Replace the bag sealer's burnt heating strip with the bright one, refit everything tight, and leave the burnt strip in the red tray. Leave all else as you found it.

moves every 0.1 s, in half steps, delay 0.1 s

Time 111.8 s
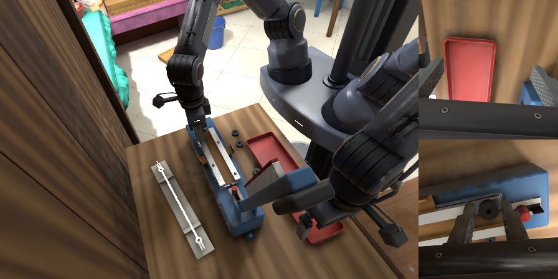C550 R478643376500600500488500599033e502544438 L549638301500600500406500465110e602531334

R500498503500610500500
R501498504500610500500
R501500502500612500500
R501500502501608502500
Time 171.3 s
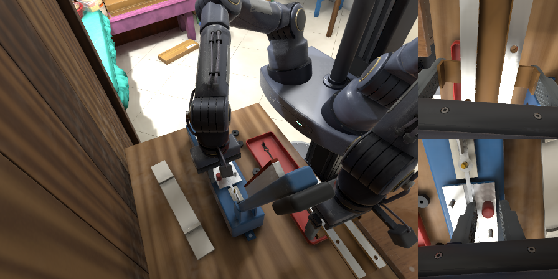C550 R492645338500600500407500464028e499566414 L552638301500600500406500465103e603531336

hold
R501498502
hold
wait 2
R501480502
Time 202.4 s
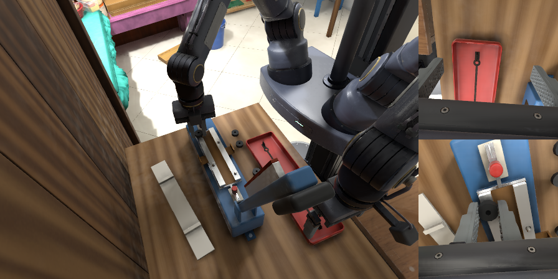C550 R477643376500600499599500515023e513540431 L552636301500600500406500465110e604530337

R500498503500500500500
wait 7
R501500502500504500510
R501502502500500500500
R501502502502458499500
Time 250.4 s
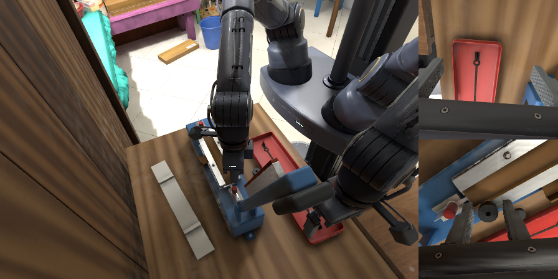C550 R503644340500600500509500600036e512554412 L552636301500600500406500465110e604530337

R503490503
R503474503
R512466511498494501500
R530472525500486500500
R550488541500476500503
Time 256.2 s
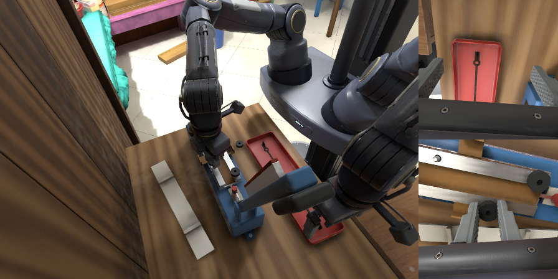C550 R488641348499600500561501421022e487572426 L552636301500600500406500465110e604530337

R501506502
R503506503
R503506503
R500508503500508500500
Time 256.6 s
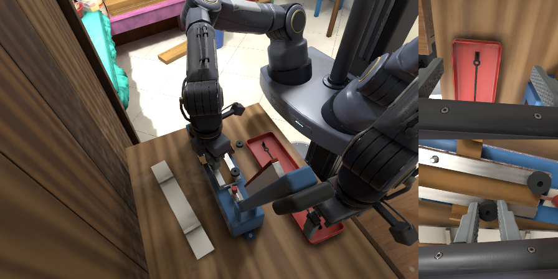C550 R488642348500600500561501421022e487573425 L552636301500600500406500465110e604530337

R500504503500542500500
R500502503500580500500
R500502503500600500500e507490496
R500502503500604500500
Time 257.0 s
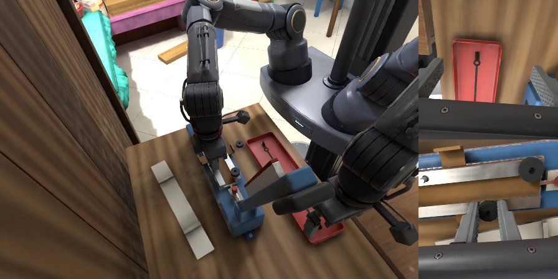C550 R488643348500600500534500406022e488571425 L552636301500600500406500465110e604530337

R500502503500604500500
R500502503500604500500
R500502503500604500500e509488498
R500502503500602500500
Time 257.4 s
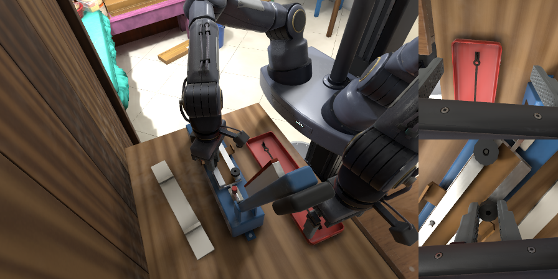C550 R488643348500600500449500414022e490568424 L552636301500600500406500465110e604530337

R501502504500602500500
R501502504500604500500
R501502504500602500500e512488495
R501502504500604500500
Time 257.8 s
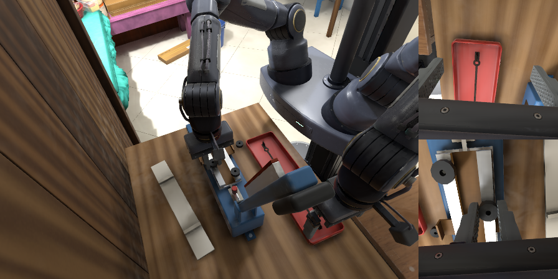C550 R488643347500600500404500473022e493564423 L552636301500600500406500465110e604530337

R501502504500600500500
R501502504500602500500
R501502504500604500500
R501502504500602500500e515488492
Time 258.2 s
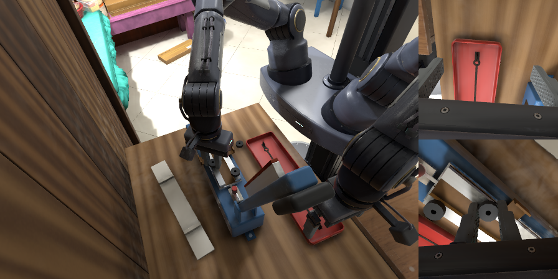C550 R488643347500600499412501547022e496561422 L552636301500600500406500465110e604530337

R503502503500604500500
R503502503500602500500
R503502503500602500500
R503502503500602500500e518490490
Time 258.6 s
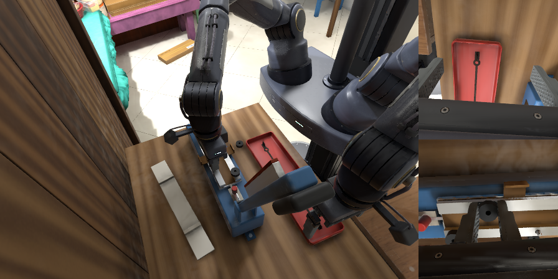C550 R488643348500600499461501592022e501557421 L552636301500600500406500465110e604530337

R503502503500604500500
R503502503500604500500
R503502503502604499500
R503502503502604499500
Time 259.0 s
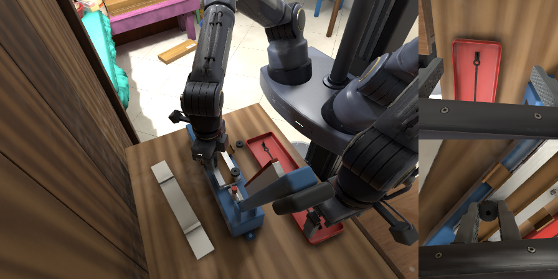C550 R488643348500600499545501589022e505554419 L552636301500600500406500465110e604530337

R503502503500602500500
R503502503500594500500e518496487
R501502502500558500500
R501502502500520500500
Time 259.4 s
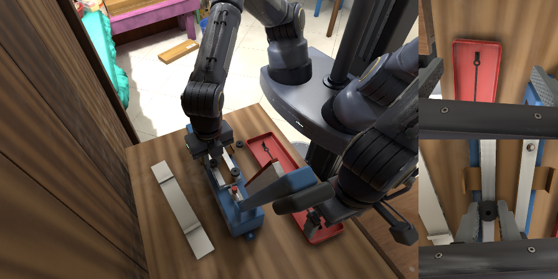C550 R488643348500600500592501538022e510552416 L552636301500600500406500465110e604530337

hold
hold
R500498503
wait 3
R501500502500504500511
R501502502500500500500
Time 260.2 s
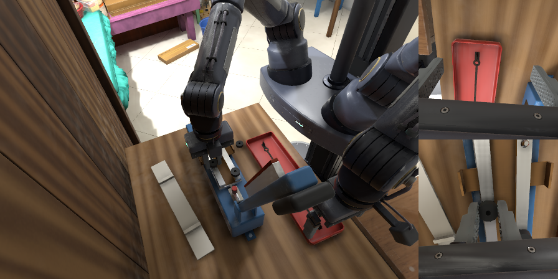C550 R488643348500600500594501535022e511552416 L552636301500600500406500465110e604530337

R501502502500460500500
R501500502500414500500
R503498503500392500500
R503498503500390500500
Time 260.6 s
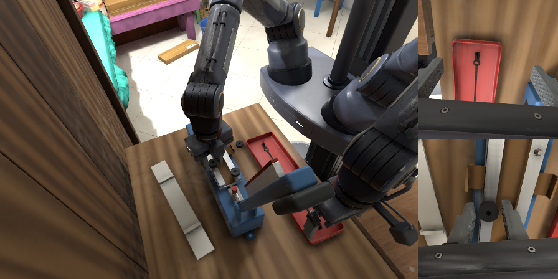C550 R488643348500600500579501561033e509553417 L552636301500600500406500465110e604530337

R503500503500390500500e470518511
R500500503500390500500
R500498503500390500500
R500498503500388500500
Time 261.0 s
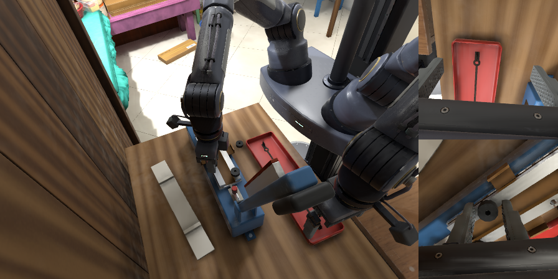C550 R488643348500600500509500600033e503556420 L552636301500600500406500465110e604530337

R501498502500390500500
R500498503500388500500
R503498503500388500500e475522508
R501498502500390500500
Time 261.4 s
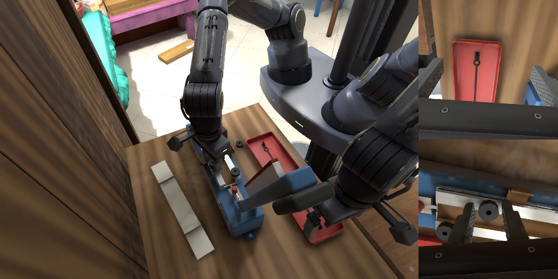C550 R488643348500600500431500573033e499559421 L552636301500600500406500465110e604530337

R500500503500388500500
R500498503500390500500
R501498504500388500500
R503498503500388500500e480524504
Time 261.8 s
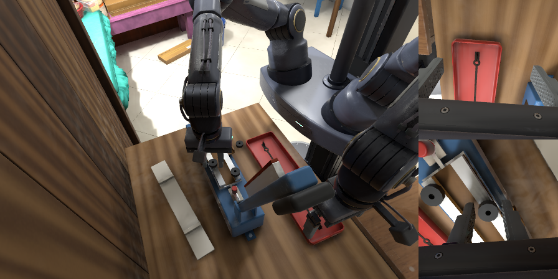C550 R488643348500600500400500499033e494563423 L552636301500600500406500465110e604530337

R501500502500390500500
R500498503500388500500
R500498503500388500500
R501498502500388500500
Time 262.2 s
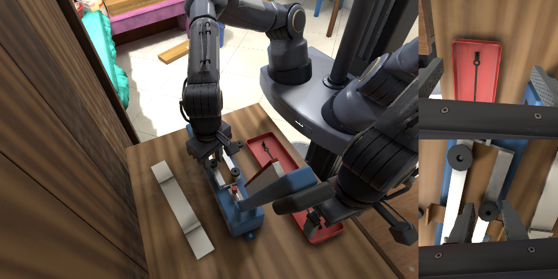C550 R488643348500600500434500425033e491567424 L552636301500600500406500465110e604530337

R501498502500388500500e486524502
R501500504500390500500
R500500503499388498500
R500498503499398498479
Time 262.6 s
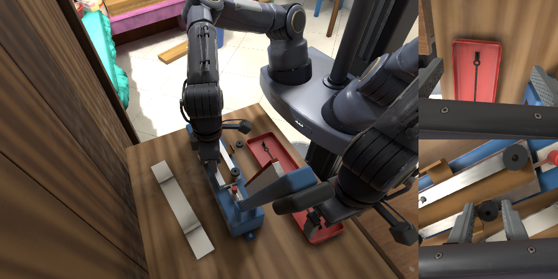C550 R488643348500600501501501400033e488571425 L552636301500600500406500465110e604530337

R500498503500432500500
R501498502500476500500
R503498503500538500500e502500499
R503498503500586500500
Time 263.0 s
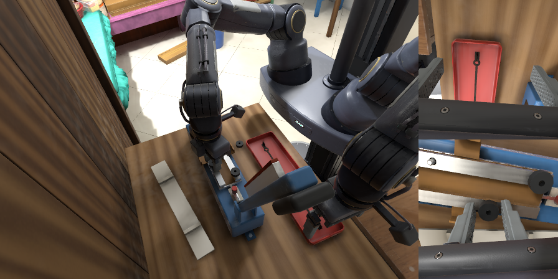C550 R488643348500600501558500418025e487573425 L552636301500600500406500465110e604530337

R503498503500608500500
R503498503500612500500
R503498503501610502500e510486496
R503498503501612502500
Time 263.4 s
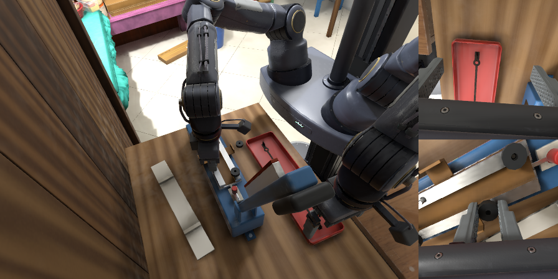C550 R488643348501600500489500401024e489570425 L552636301500600500406500465110e604531337

R503498503500612500500
R503498503500612500500
R503498503500610500500e513486494
R503498503500612500500
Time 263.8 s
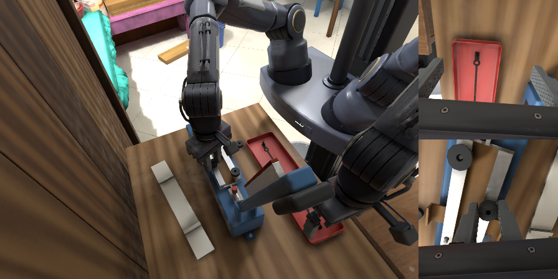C550 R488643348500600500426500433024e492566424 L552636301500600500406500465110e604530337

R503498503500612500500
R503498503500612500500
R503500503500610500500e515486492
R503500503500612500500
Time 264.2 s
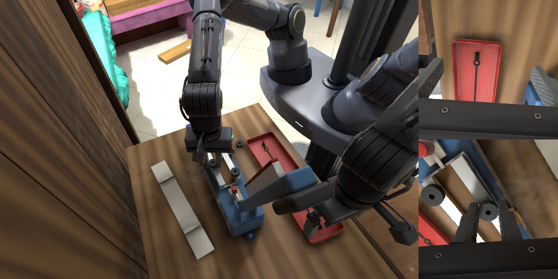C550 R488643348500600500402500520024e495562423 L552636301500600500406500465110e604531337

R503500503500610500500
R503500503500608500500
R503500503502610499500
R503500503502610499500e518490490
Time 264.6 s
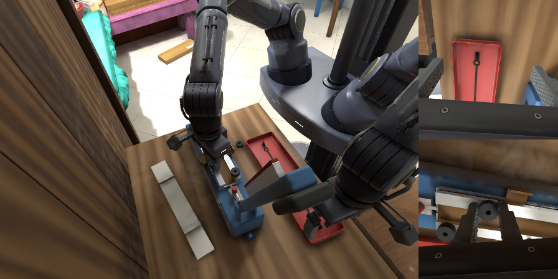C550 R488643348500600499449501586024e500558421 L552636301500600500406500465110e604530337

R501500502500610500500
R503500503500612500500
R501500504500612500500
R501500504500610500500
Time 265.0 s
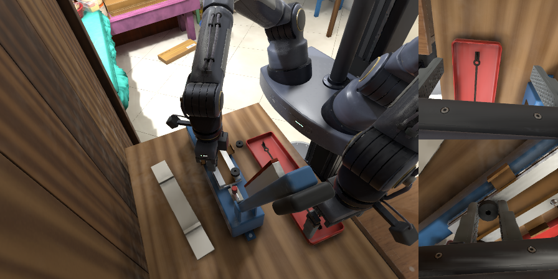C550 R488643348500600499530501595024e505555419 L552636301500600500406500465110e604530337

R501500504500612500500e522494486
R501500504500606500510
R501500504500568500500
R503500503500524500500
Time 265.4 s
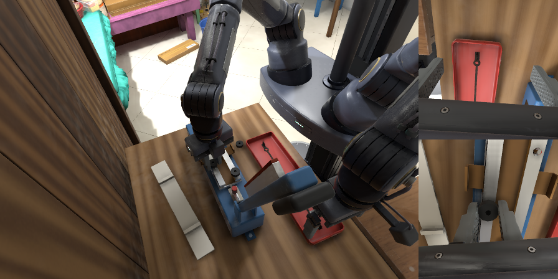C550 R488643348500600499590501544024e510552416 L552636301500600500406500465110e604531337

R503500503500462500500
R501500504500412500500
R497498503500390500500
R498498501500388500500e468516512
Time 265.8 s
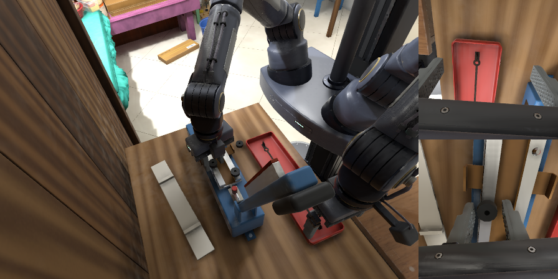C550 R488643348500600500579500561034e509553417 L552636301500600500406500465110e604531337

R501498502500388500500
R503498503500390500500
R501498502500390500500
R500498503500390500500
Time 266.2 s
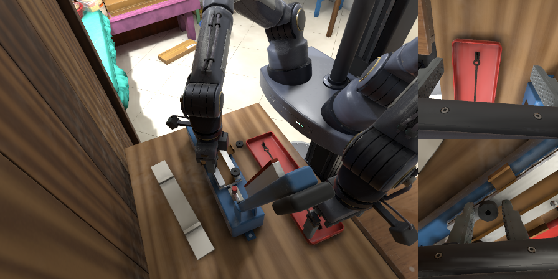C550 R488643348500600500508500600034e503556419 L552636301500600500406500465110e604530337

R500498503500388500500e472522511
R501500504500388500500
R500500503500388500500
R501498502500392500500
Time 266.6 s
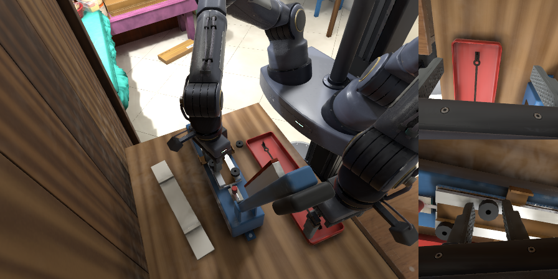C550 R488643348500600500439500579034e498560422 L552636301500600500406500465110e604530337

R501498502500390500500
R503498503499390498500
R501500504500388500500e478524509
R500500503500390500500
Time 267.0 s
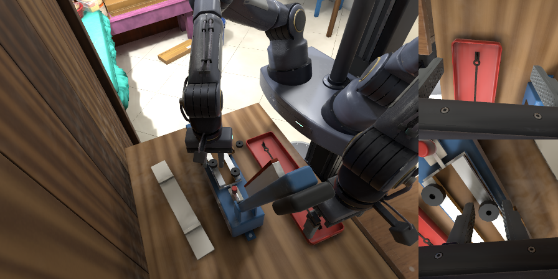C550 R488643348501600500400501498034e494563423 L552636301500600500406500465110e604530337

R500498503500390500500
R501498502500390500500
R501498504500388500500
R500498503500390500500e484524503
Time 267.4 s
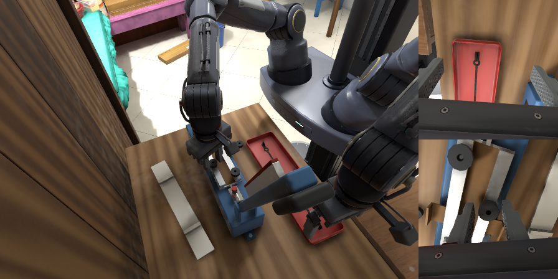C550 R488643348500600501434501425034e491567424 L552636301500600500406500465110e604530337

R501498502499390498500
R501500502499390498500
R500498503498390501500
R500500503498396501478
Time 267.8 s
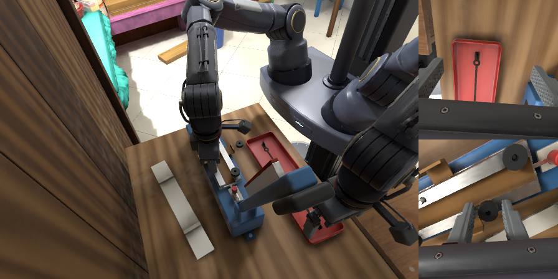C550 R488643348500600501511500401034e488571425 L552636301500600500406500465110e604530337

R503500503500432500500e492516499
R503498503500468500500
R500498503
hold
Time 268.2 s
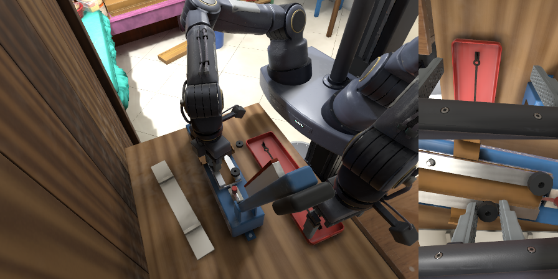C550 R488643348500600500560501420024e486574425 L552636301500600500406500465110e604530337

hold
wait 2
R500498503500546500500
R500498503500592500500
R500498503500610500500
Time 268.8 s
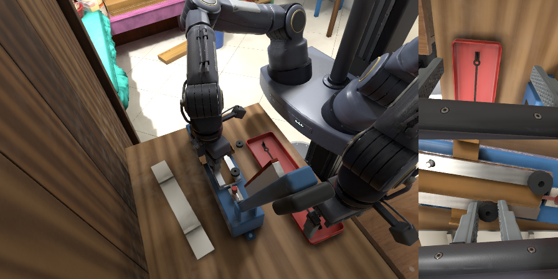C550 R488643348500600501549501413023e487573425 L552636301500600500406500465110e604530337

R500498503500610500500e509488498
R500498503500612500500
R500498503500612500500
R500498503500610500500
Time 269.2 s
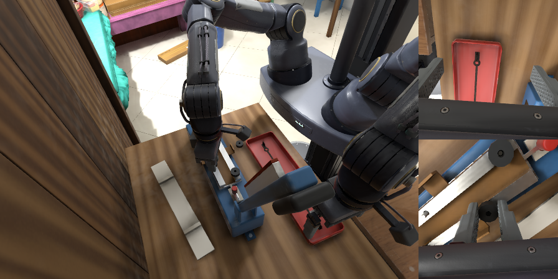C550 R488643348501600500468501405023e489570424 L552636301500600500406500465110e604530337

R500498503501610502500e512486495
R501498504501608502500
R501498504500608500500
R501498504500612500500
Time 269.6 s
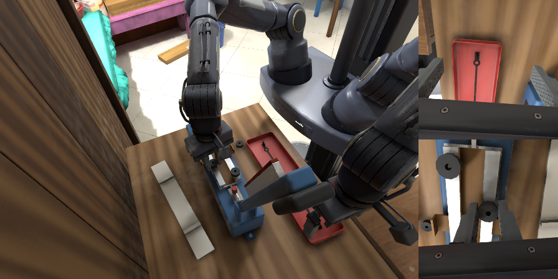C550 R488644347501600500414501450023e492566424 L552636301500600500406500465110e604530337

R501498504501612502500
R501498504501610502500e516486494
R501498504500610500500
R501498504500612500500
